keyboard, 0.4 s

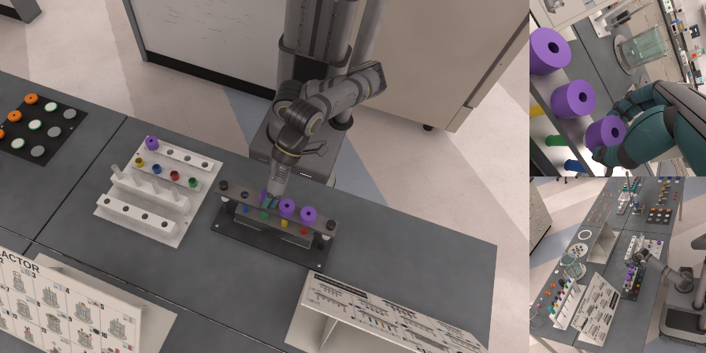R 24 790 403, -27 96 8, -28 1 -96, 32, tips 13 15 105, 21 59 105, 5 60 105. Base. Camera 990, 2 86 50, 100 -2 0

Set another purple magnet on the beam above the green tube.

> f7 s1 j1 x16
